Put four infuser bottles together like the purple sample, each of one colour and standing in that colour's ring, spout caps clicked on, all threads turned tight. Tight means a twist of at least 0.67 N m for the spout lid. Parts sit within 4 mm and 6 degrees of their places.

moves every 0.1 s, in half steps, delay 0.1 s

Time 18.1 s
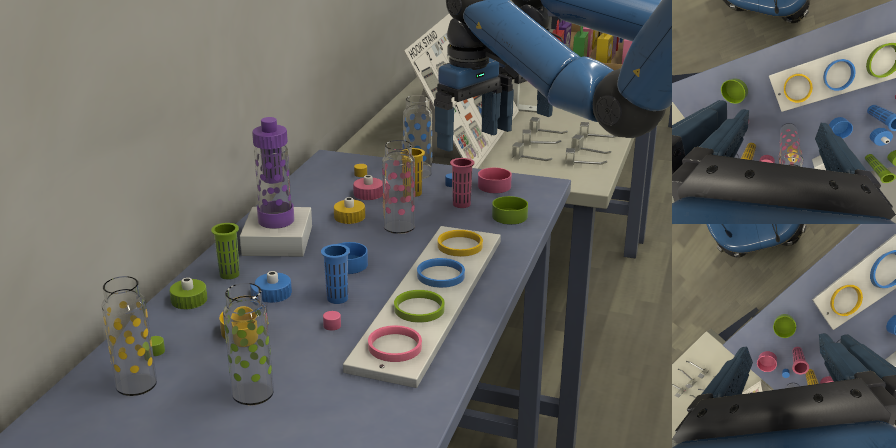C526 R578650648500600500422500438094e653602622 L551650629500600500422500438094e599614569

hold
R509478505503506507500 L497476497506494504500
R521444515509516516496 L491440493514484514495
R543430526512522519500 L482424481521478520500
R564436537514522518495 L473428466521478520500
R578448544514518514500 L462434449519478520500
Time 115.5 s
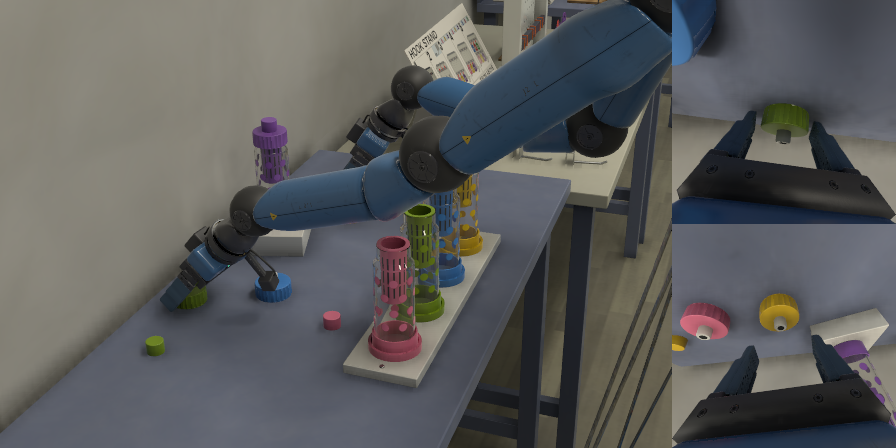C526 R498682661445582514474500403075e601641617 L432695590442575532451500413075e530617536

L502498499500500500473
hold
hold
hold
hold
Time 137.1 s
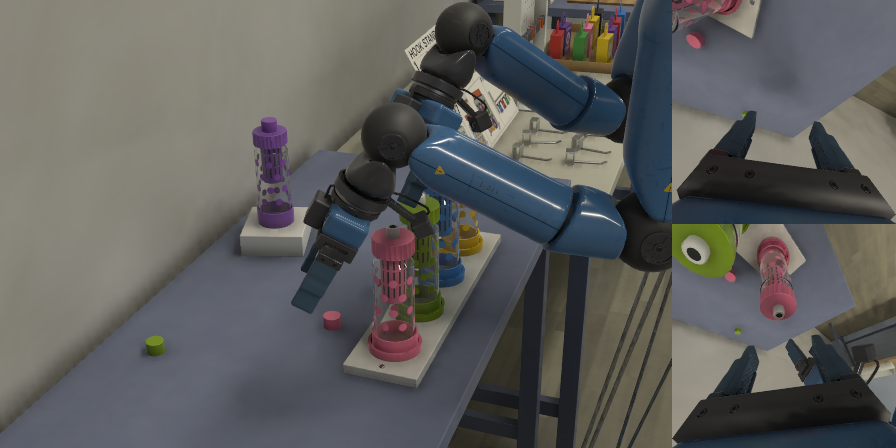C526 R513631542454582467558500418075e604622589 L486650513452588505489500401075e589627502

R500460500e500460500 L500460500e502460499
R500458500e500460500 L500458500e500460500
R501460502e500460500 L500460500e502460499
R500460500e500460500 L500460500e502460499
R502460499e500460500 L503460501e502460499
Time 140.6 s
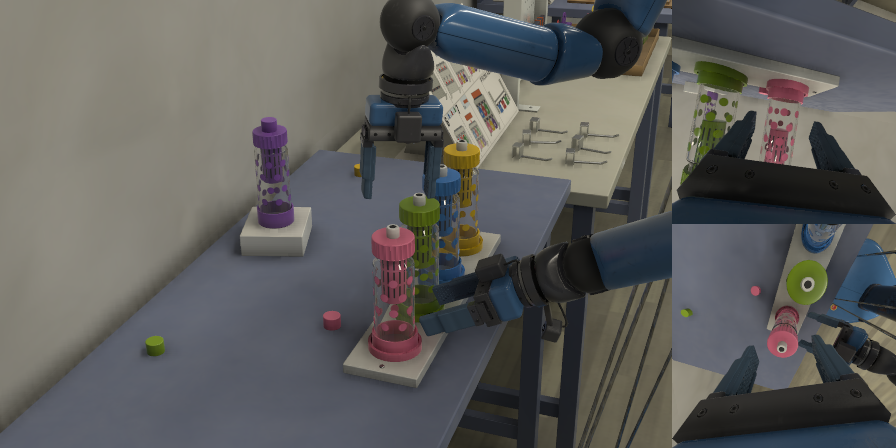C526 R517639547495600498599505515075e590596582 L528679540413542527470500405075e605601471

R491516473507440491500
R497504493501410497500
R501498502498398501500
R501498502498400501500
R501498502500438500500
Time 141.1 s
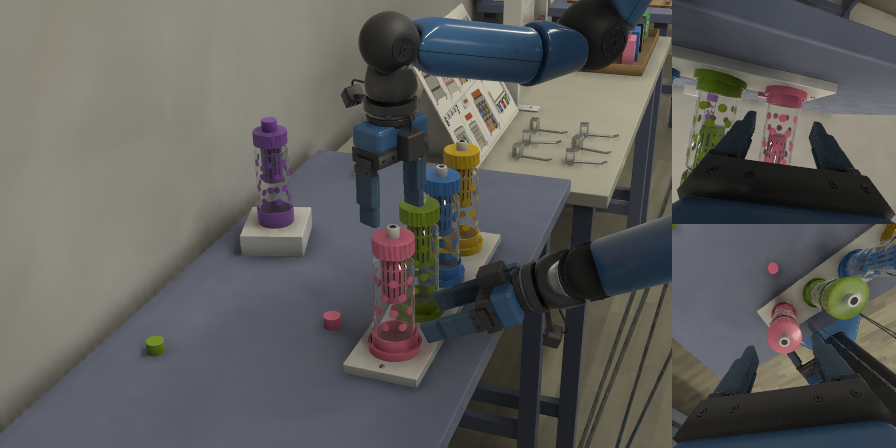C526 R515641544500600500559500581075e586593579 L528680540414543527470500405075e605601471

R500498500500478500500
hold
hold
R500500500
hold
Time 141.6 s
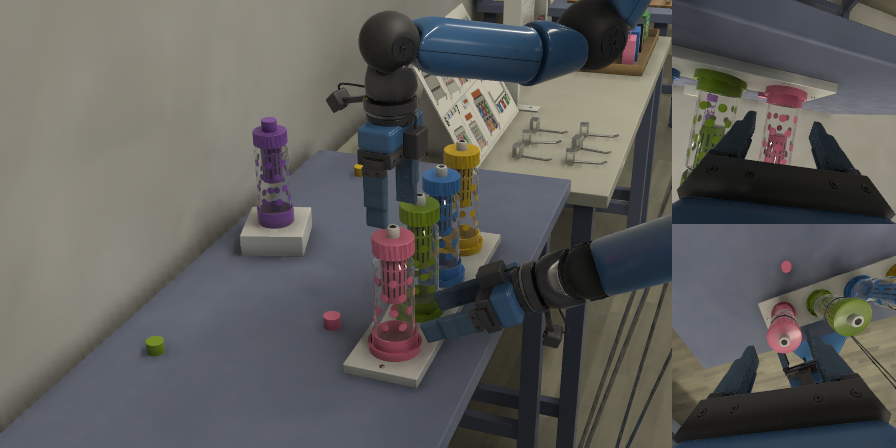C526 R515641544500600500550500586075e586593579 L528680540414543527470500405075e605601471

L485502506
L458504514
R500514500 L437506521
R500538500 L433506520
R501556502 L443504518
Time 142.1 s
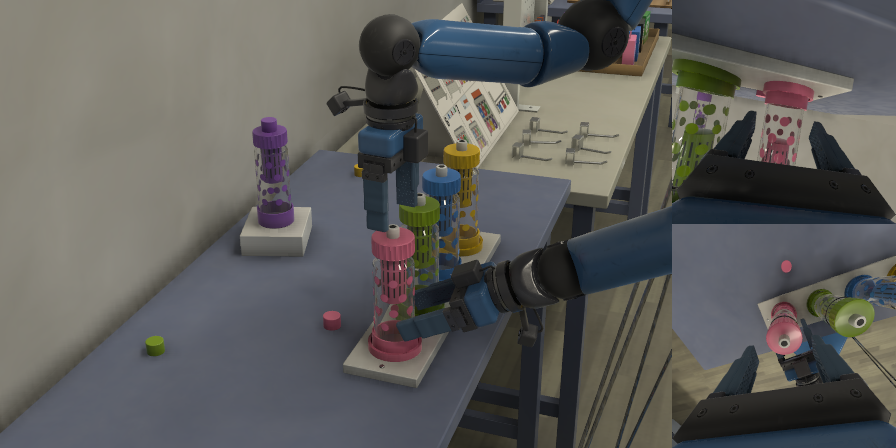C526 R515645544500600500551500586075e587593579 L516681543414543527470500405075e607604482

R500562500 L462502512
R502546499 L478500505
R502520499 L492500501
hold
hold
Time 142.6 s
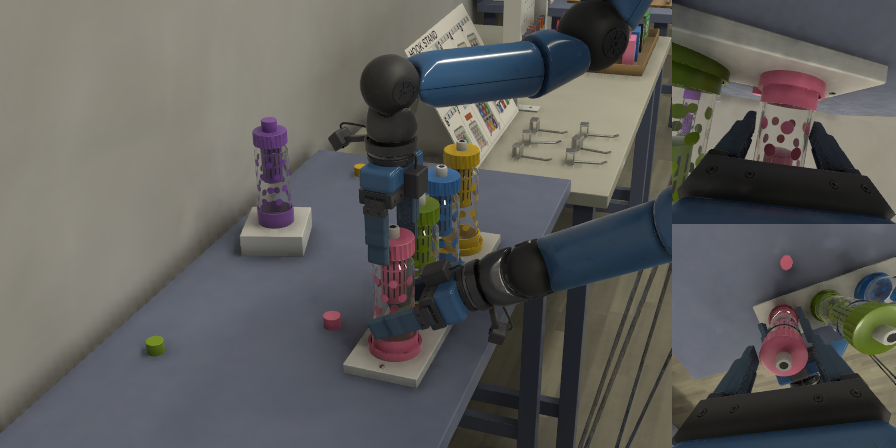C526 R515655544500600500551500586075e587593579 L510681545414543527470500405075e606605487

R500498500500500500473 L500498500500500500473
R500500500 L500500500
hold
hold
hold
hold
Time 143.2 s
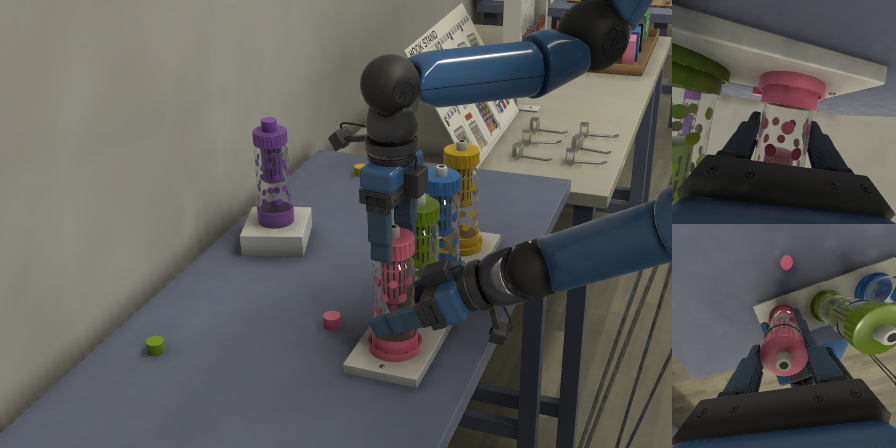C526 R515655544500600500551500586057e587593579 L510681545414543527470500405062e606605487

R500500500500526500500
R500500500500570500500
R500502500500598500500
R500504500500608500500
R501504502500610500500
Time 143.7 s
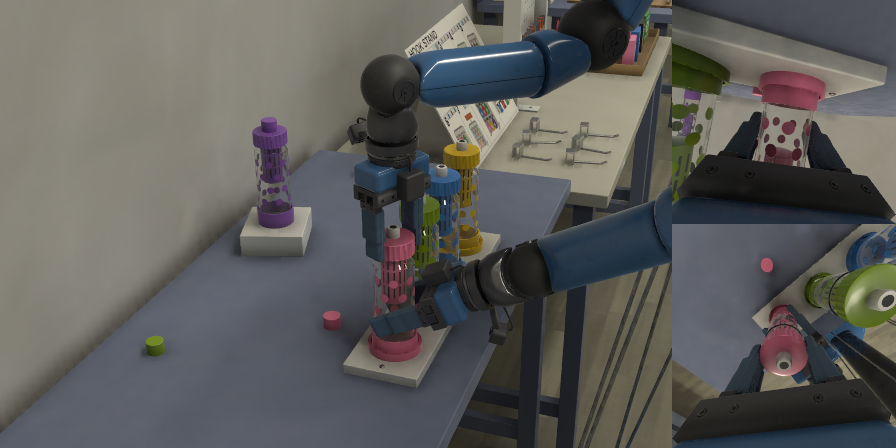C526 R515655544500600500583500556056e587593579 L510681545414543527470500405061e606605487

R501504502501610502500
R501506502502610499500
R501506502502608499500
R501504502502608499500
R501504502502610499500
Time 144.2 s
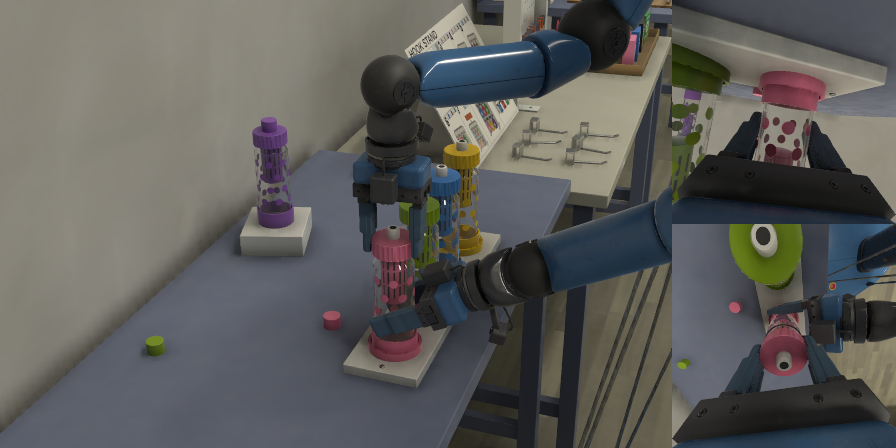C526 R515655543500600499590500456056e587593579 L510681545414543527470500405061e606605487

R501504502502610499500
R503504501502610499500
R503504501502610499500
R503504501502610499500
R503504501502610499500
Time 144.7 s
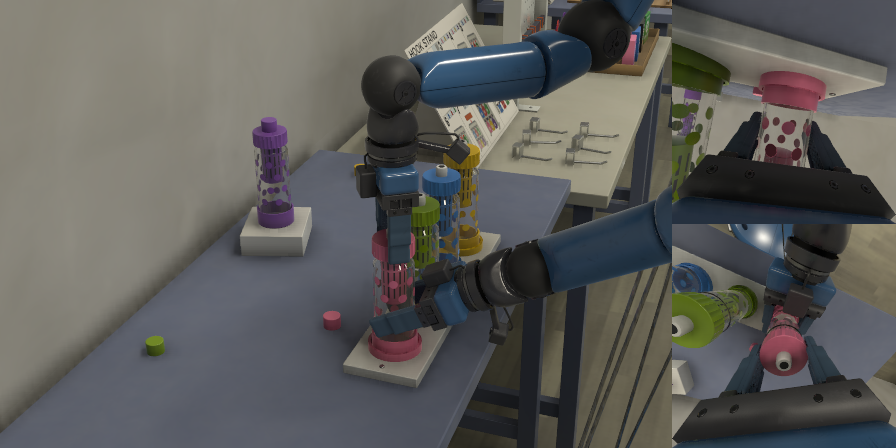C526 R515655544500600499508499400056e587593579 L510681545414543527470500405061e606605487

R503504501502608499500
R503504501502608499500
R503504501501610497500
R503504501499610498500
R503504501500608500500 L500498500
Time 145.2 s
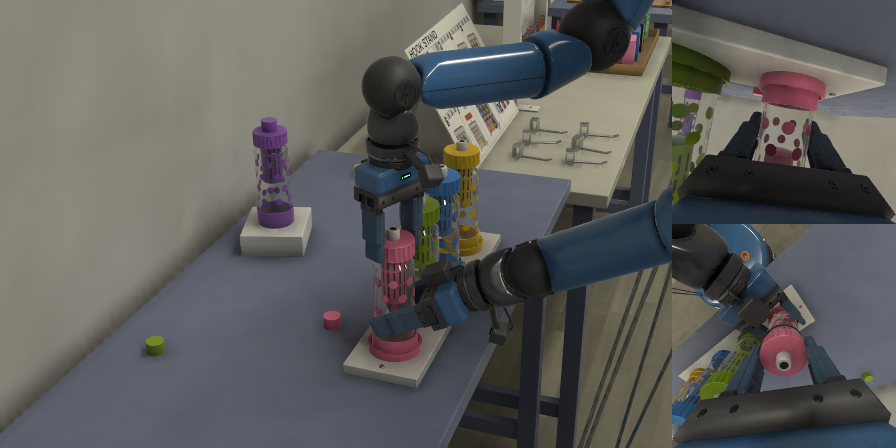C526 R515656544499600500412499452056e587593579 L510681545414543527470500405061e606605487

R503504501501610497500
R502504499501610497500
R502504499500610500500
R503504501500610500500
R503504501500584500500
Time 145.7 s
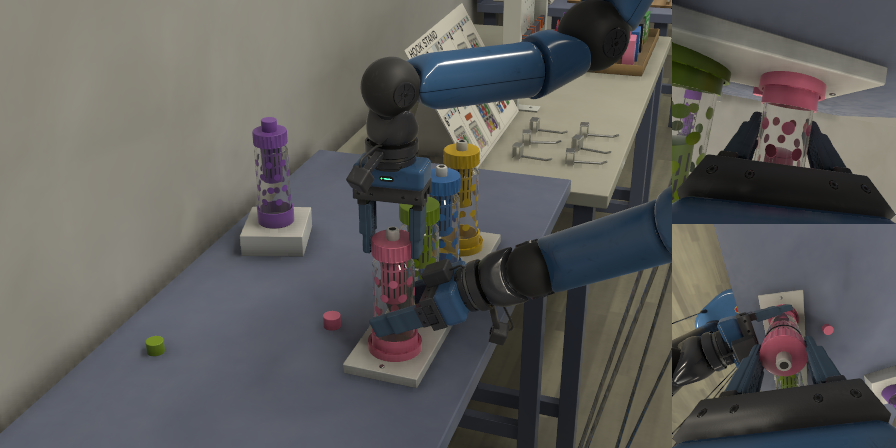C526 R515656544500600500414500551056e587593579 L510681545414543527470500405061e606605487

R502504499500540500500
hold
hold
R502504499500500500514
hold
hold
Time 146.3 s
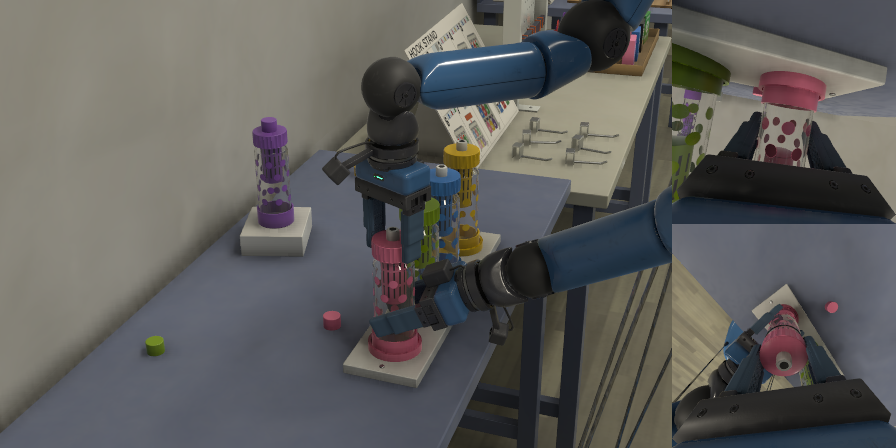C526 R515656544500600500432500574056e587593579 L510681545414543527470500405061e606605487

hold
hold
hold
R500500500500492500500
R500500500500452500500
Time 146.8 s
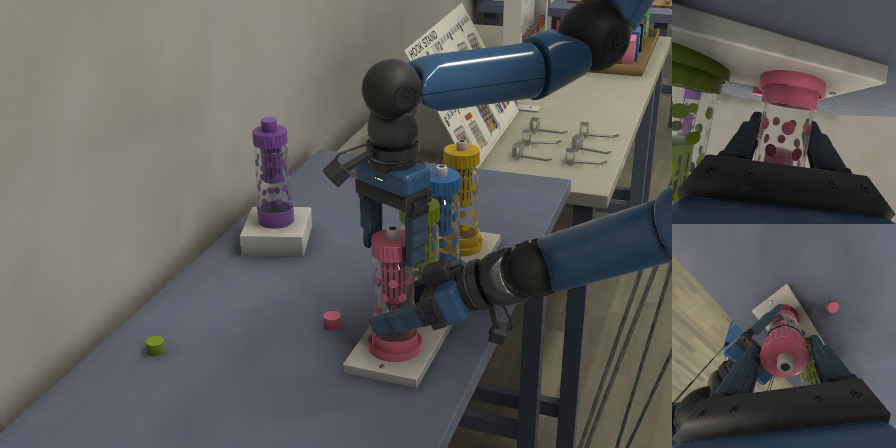C526 R516656544500600500430500572070e587593579 L510681545414543527470500405061e606605487

R500498500500412500500
R500498500500394500500
R501500502500392500500
R501500502500392500500
R500498500500392500500
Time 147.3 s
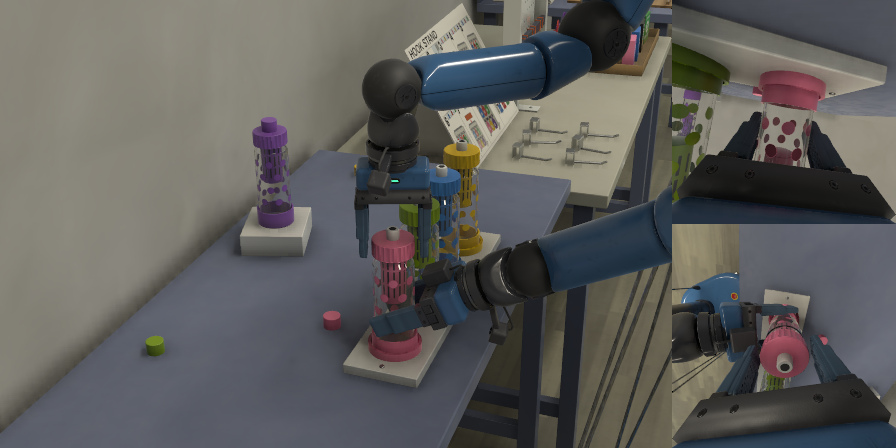C526 R515656544500600500401500485070e587593579 L510681545414543527470500405061e606605487

R500498500500390500500
R500498500500390500500
R502500499502390499500
R502500499502392499500
R500498500500392500500
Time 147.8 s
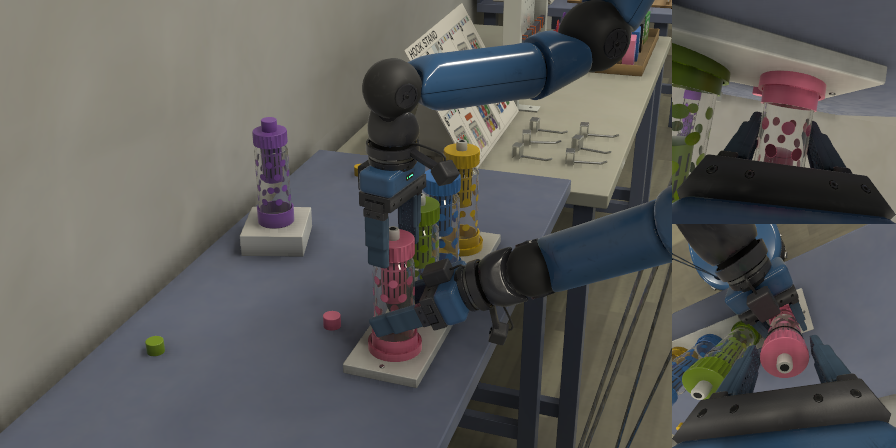C526 R516656544500600500463500407070e587593579 L510681545414543527470500405061e606605487

R500498500500390500500
R500500500500392500500
R500500500500392500500
R500500500500390500500
R500498500500390500500
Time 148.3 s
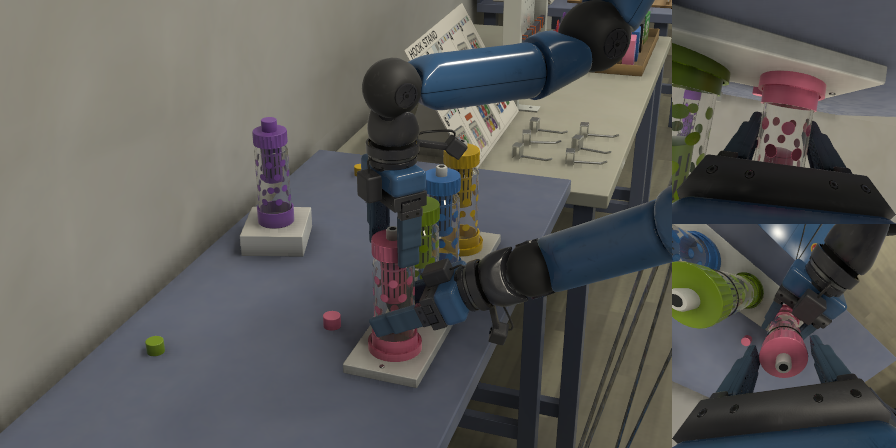C526 R515656544499600500562500421070e587593579 L510681545414543527470500405061e606605487

R500498500500392500500
R500498500500392500500
R500500500502390499500
R500500500500390500500
R502498499500390500500
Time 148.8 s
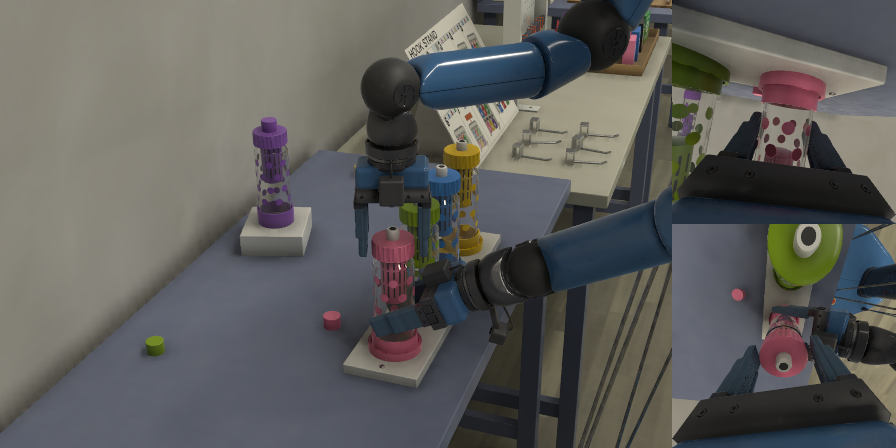C526 R515656544500600500599500514070e587593579 L510681545414543527470500405061e606605487

R503498501500392500500
R500500500500392500500
R500500500500390500500
R500498500500390500500
R500498500500400500500
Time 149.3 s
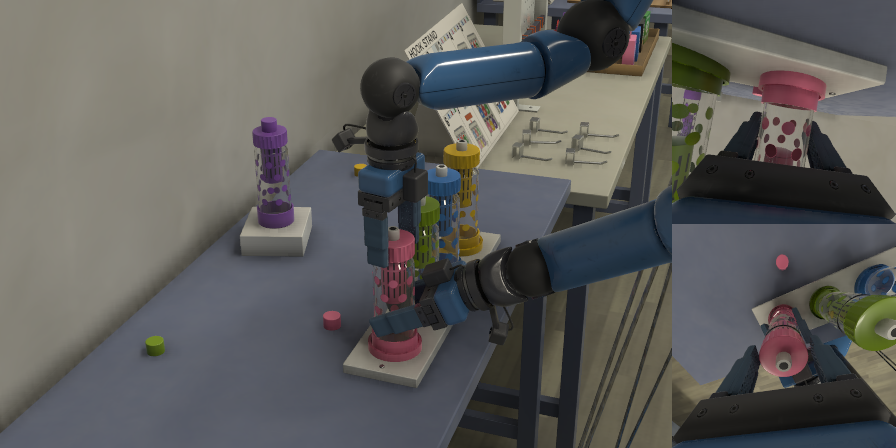C526 R516656544501600500538500592070e587593579 L510681545414543527470500405061e606605487

R500500500500438500500
R500500500500478500500
hold
R500498500498500501478
hold
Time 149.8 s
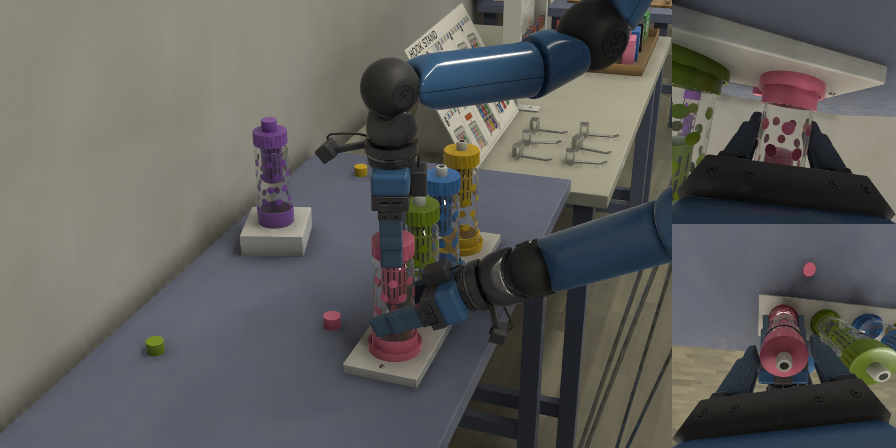C526 R515656544500600500511500599070e587593579 L510681545414543527470500405061e606605487

hold
hold
hold
hold
R502500499500508500500
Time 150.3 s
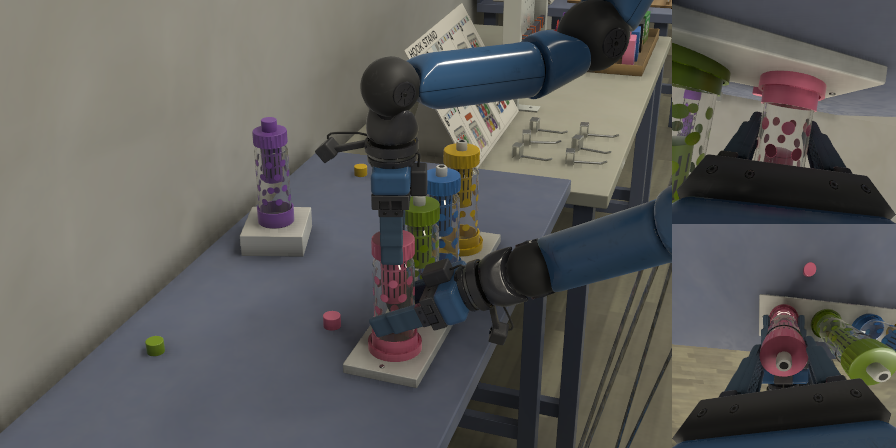C526 R515656544500600500511500599056e587593579 L510681545414543527470500405061e606605487

R502500499500544500500
R500500500500582500490
R500500500500598500500
R500500500500600500500
R500502500500600500500
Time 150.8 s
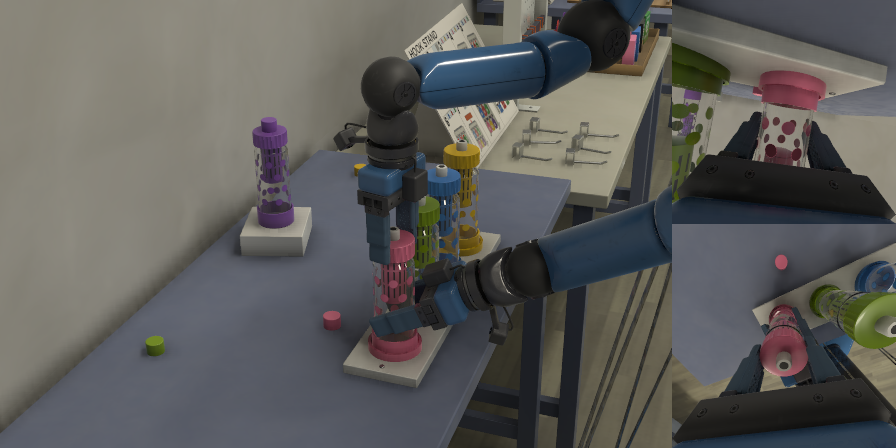C526 R515656544500600499573500568056e587593579 L510681545414543527470500405061e606605487

R500502500500602500500
R501500502502602499500
R501500502502602499500
R503502501500602500500
R503502501500600500500
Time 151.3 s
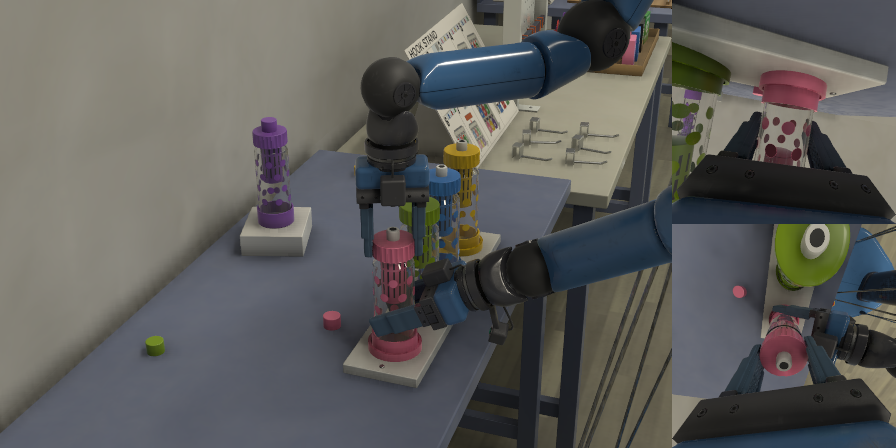C526 R515656544500600499599500488056e587593579 L510681545414543527470500405061e606605487

R500500500502600499500
R500500500502602499500
R500500500500602500500
R503502501500602500500
R503502501502602499500
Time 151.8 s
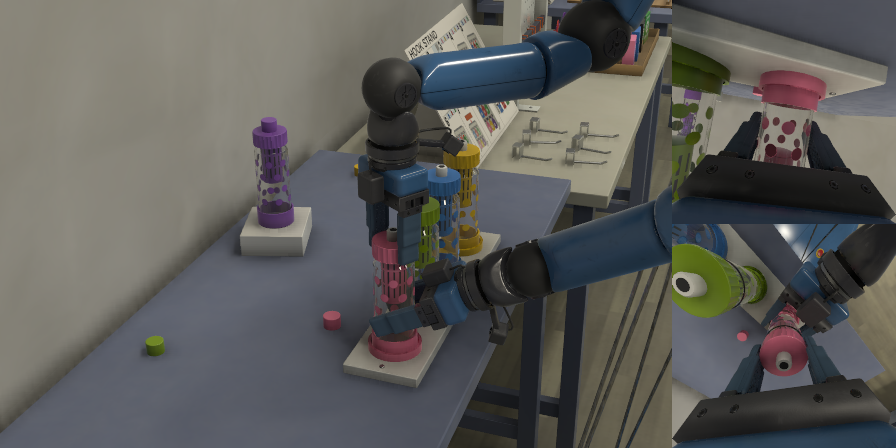C526 R515656544499600499538500407056e587593579 L510681545414543527470500405061e606605487

R503500501502600499500
R501500502500600500500
R501502502499602498500
R500502500501602497500
R502500499502602499500
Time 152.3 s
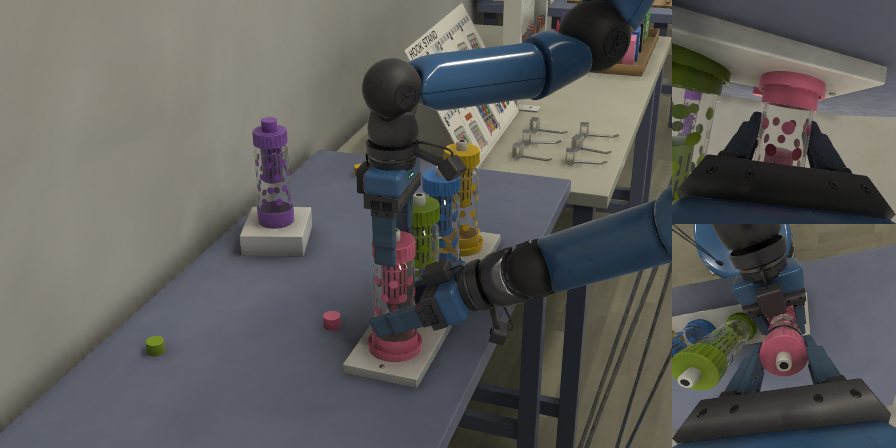C526 R515656544500600500445500416056e587593579 L510681545414543527470500405061e606605487

R503500501502602499500
R503500501500602500500
R502500499499602498500
R500500500499598498500
R500500500500584500500
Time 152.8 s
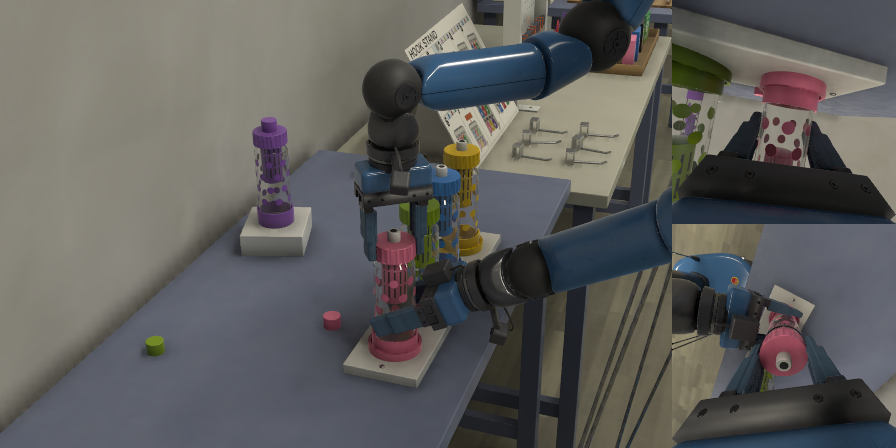C526 R515656544499600500400499495056e587593579 L511681545414543528469500405061e606605487

R504500498501562497500
R502500499499536498500
hold
hold
R499500498500508500520 L498498496501492502516
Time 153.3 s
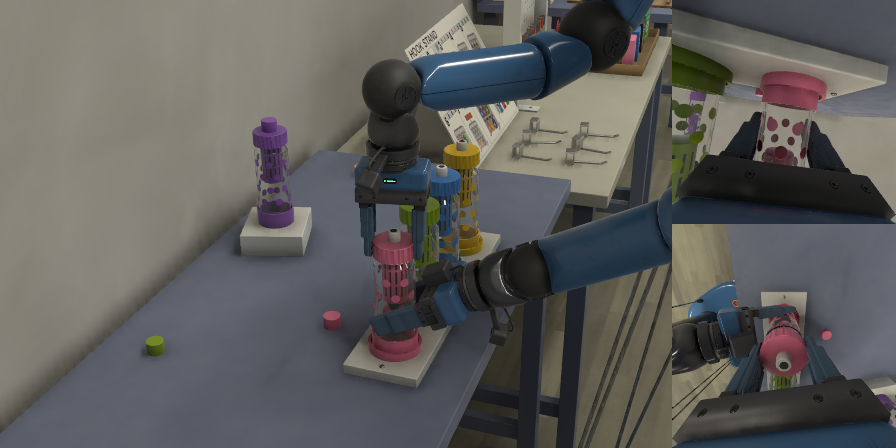C526 R516656544500600500402500521056e587593579 L511681546415543530467500406060e607605487

hold
hold
hold
L499502498
hold
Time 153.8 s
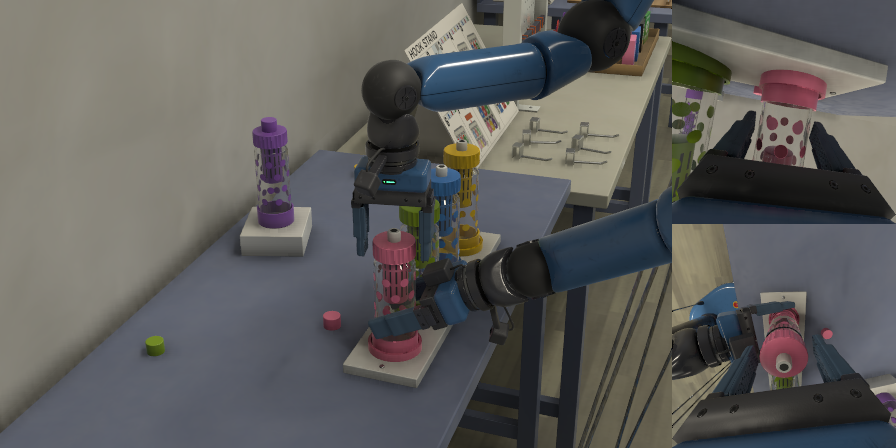C526 R515657544500600500403500524076e587593579 L510681545414542528470500405076e606605487

R500500500500492500500 L506500498
R500500500500454500500 L535498489
R500498500500414500500 L566494480
R502498499500396500500 L581492476
R502500499500394500500 L578492479
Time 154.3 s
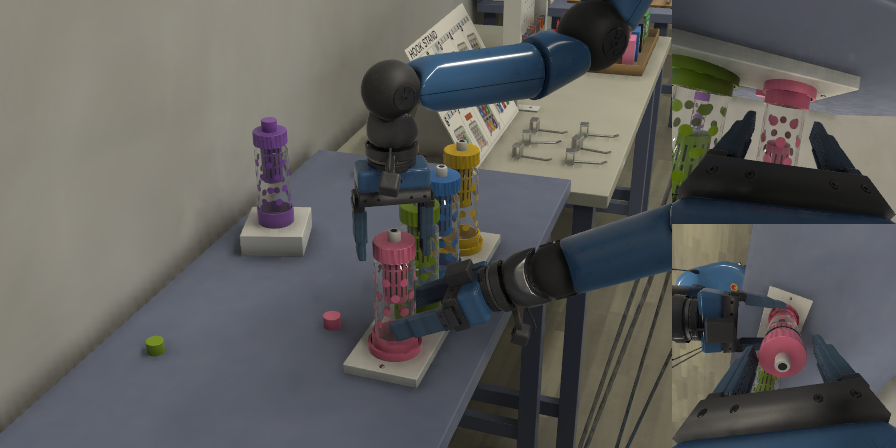C526 R515656544500600500405500470076e587593579 L522680542414543527470500405076e607602476

R500500500500394500500 L557496510500510500500
R500500500500392500500 L538500547500522500500
R499500503499392498500 L530500565500526500500
R499500503499392498500 L529500568500526500500
R500500500500394500500 L530500565500526500500
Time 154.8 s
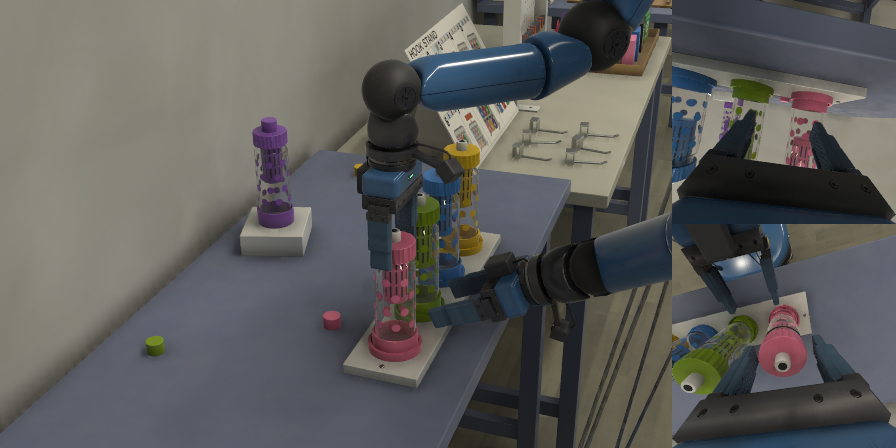C526 R515657544500600500476500403076e587593579 L534680553420543542454500411076e599602471

R502498499501394502500 L529500557500526500500
R502498499500392500500 L520500535500516500500
R502500499500392500500
R500500500500392500500
R500500500500394500500
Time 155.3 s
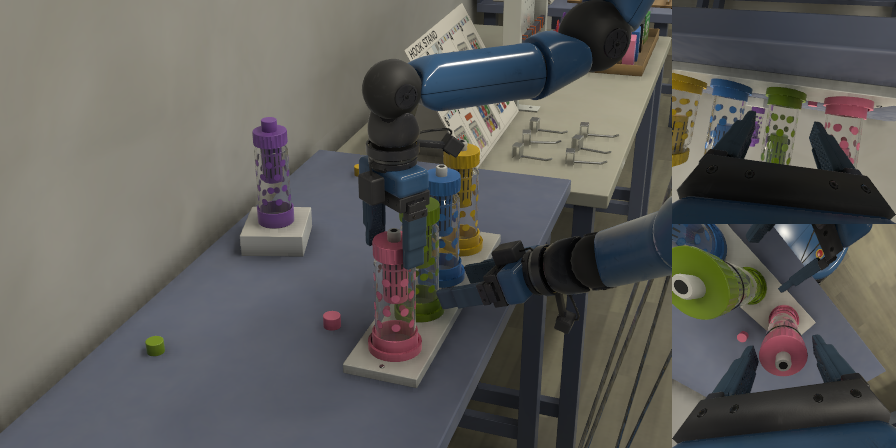C526 R516657544500600500563500422076e587593579 L538680561425542551444500417076e597603472

R500500500500394500500
R500500500500392500500
R500498500500392500500
R500492500500400500500
R500464500501438502500
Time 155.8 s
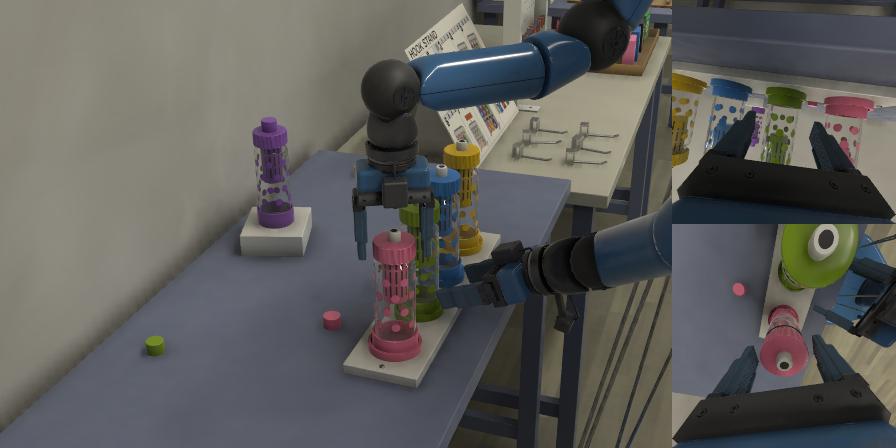C526 R516656544501600500598500521076e587593579 L538680561425543551444500417076e597603472

R501434502501478502500
R506434515500488500500
R513452529499484498500
R517474540500476500500
R520488546500470500500
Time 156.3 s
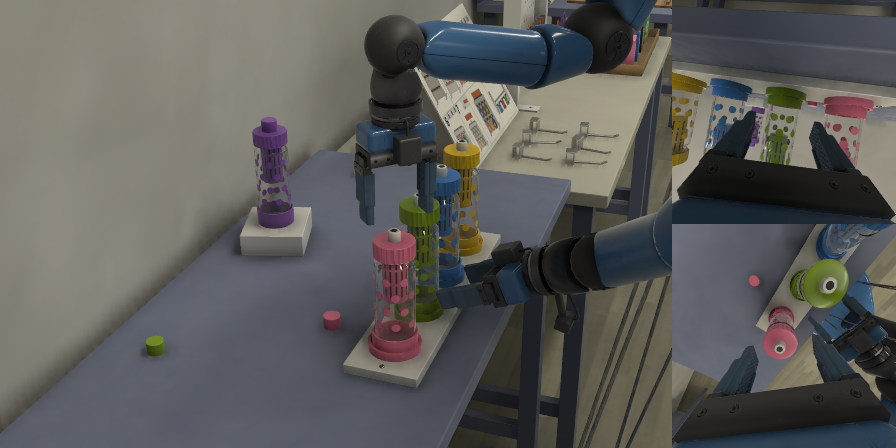C526 R517643548500600499592501539076e589595581 L538680561425542551444500417076e597603472

R521496550502470499500
R521498550502470499500
R521498548500468500500
R521498548500468500500
R521498550502470499500
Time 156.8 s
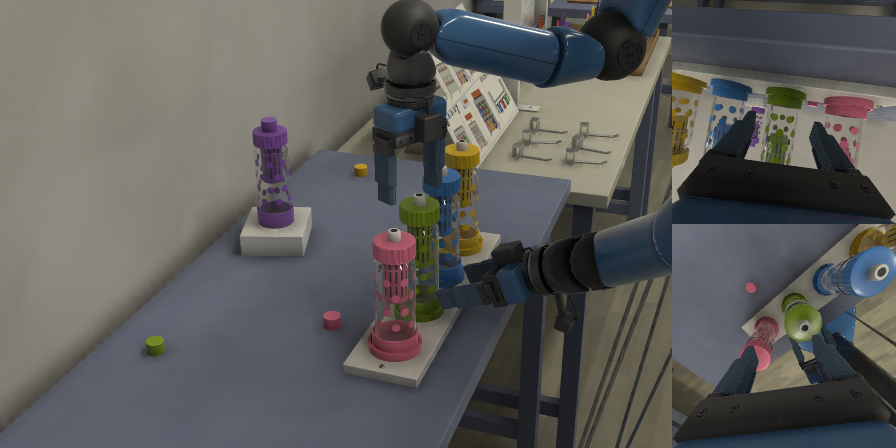C526 R523641563499600499574501567076e597600589 L538680561425543551444500417076e597603472

R522500545502472499500
R512500528500482500500
R504500509
hold
hold
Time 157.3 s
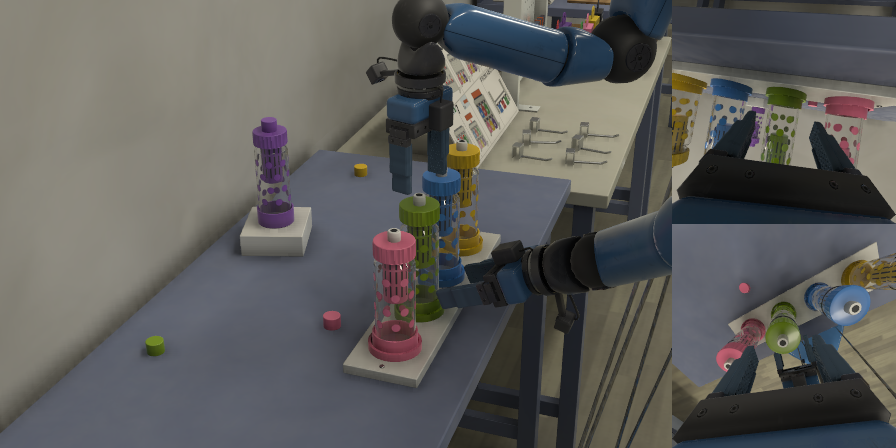C526 R526641569500600500564500577076e601602592 L538680561425543551444500417076e597603472

hold
L474502520
R500504500 L447504538
R500526500 L438504542
R500550500 L440504539
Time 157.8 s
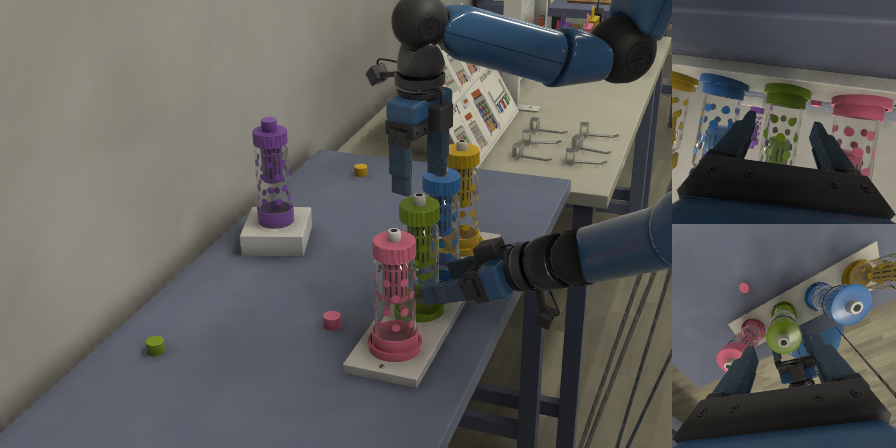C526 R526644569500600500564500577076e601602592 L529681567425542551444500417076e599605481

R502560499 L454504529
R501556497 L472504516
R501534497500500500500 L488502507
R502510499
L502498499
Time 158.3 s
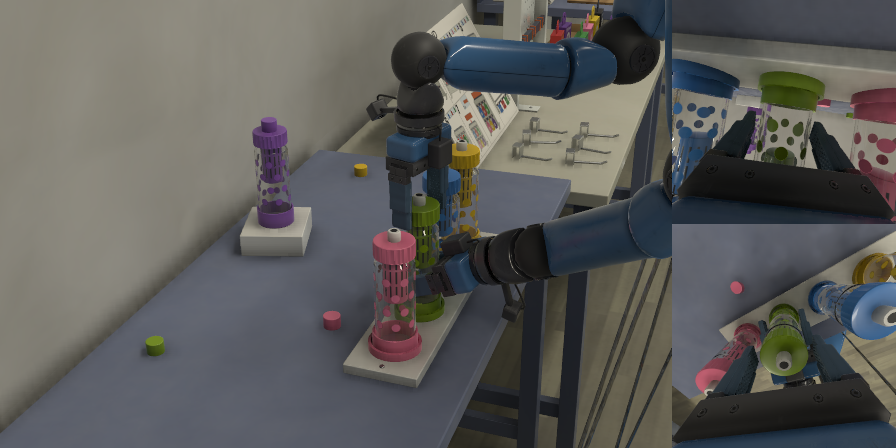C526 R526655569500600500564500577076e602603592 L522681572425542551444500417076e598607488

R500498500500500500472 L502498499500500500472
hold
R500500500
hold
hold
